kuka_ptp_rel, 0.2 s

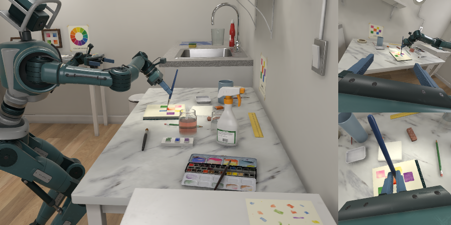R joints 80 25 -78 85 -140 92 82, 628 -158 112, 57 -29 -76, -45 -89 0, 9. L joints -1 46 28 108 -60 69 -54, 438 326 205, 55 -83 -7, -84 -55 1, 110. Torso joints 261. Base. Camera -7 -1590 507, 38 87 -31, 91 -41 -3

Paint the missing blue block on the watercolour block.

R: PTP_REL {A1 -0.38, A2 1.17, A3 0.10, A4 4.11, A5 0.04, A6 2.18, A7 1.91}
R: GRIP(0.0)
